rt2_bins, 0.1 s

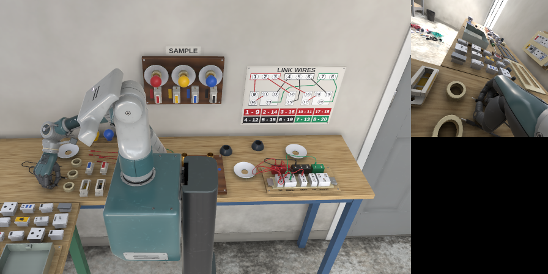R 474 -403 846, -12 15 -98, 31 94 10, 0, tips 18 37 105, 19 54 107, 7 44 74, -10 40 66, -21 39 59. Base. Camera -78 599 1916, -3 -78 -63, -100 1 3

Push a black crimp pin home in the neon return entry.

0 128 128 129 128 128 128 255 129 134 123 129 124 123 128 128 128 128 128 128 129 128 127 128 128 128
